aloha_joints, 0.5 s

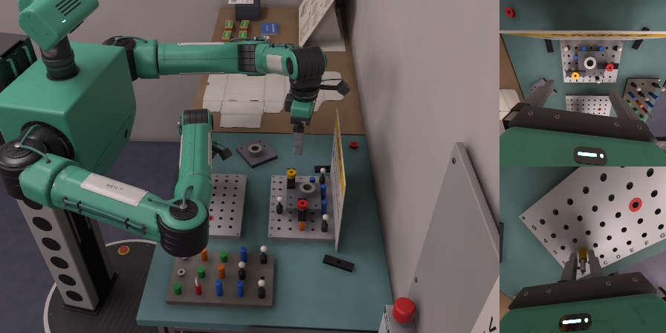R joints 86 12 -93 119 -96 89 -61, 376 48 903, 0 0 -100, -19 -98 0, 22. L joints 88 16 -63 78 82 -116 59, 651 69 1098, 0 0 -100, 0 -100 0, 110. Torso joints 592. Camera 790 -939 1886, -20 72 -66, 97 24 -3
[1.542, 0.286, -1.094, 1.361, 1.433, -2.021, 1.037, 1.00, 1.497, 0.201, -1.619, 2.079, -1.668, 1.554, -1.070, 0.20, 0.592]

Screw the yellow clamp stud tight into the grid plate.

[1.540, 0.287, -1.095, 1.362, 1.432, -2.020, 1.037, 1.00, 1.539, 0.199, -1.658, 2.077, -1.647, 1.507, -2.246, 0.20, 0.593]
